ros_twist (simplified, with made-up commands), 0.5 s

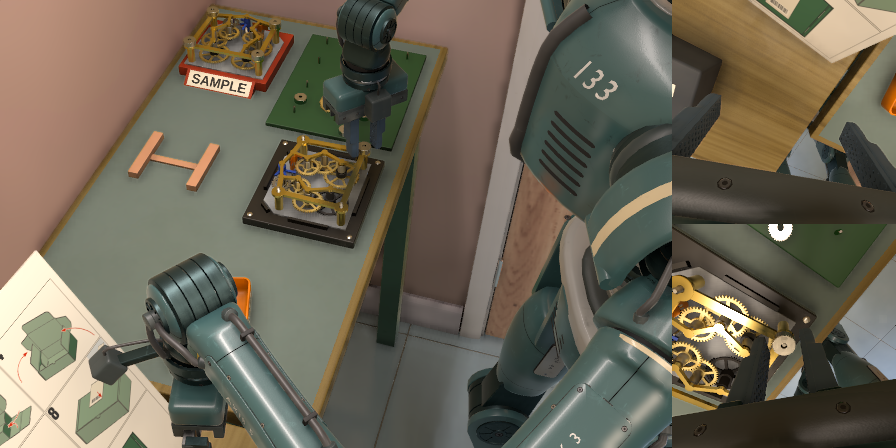R 304 -308 65, -2 0 -100, -86 -50 2, 29. L 456 205 137, 0 0 -100, 0 -100 0, 110. Base. Camera 331 665 940, 1 -68 -73, -100 -3 1

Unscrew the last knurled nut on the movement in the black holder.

right_twist: {linear: {x: 0.001, y: 0.000, z: 0.000}, angular: {x: 0.00, y: 0.00, z: -0.02}}
right_gripper: {position: 0.000}
left_twist: {linear: {x: 0.000, y: 0.000, z: 0.000}, angular: {x: 0.00, y: 0.00, z: 0.00}}
left_gripper: {position: 0.110}
cmd_vel: {linear: {x: 0.000, y: 0.000}, angular: {z: 0.000}}
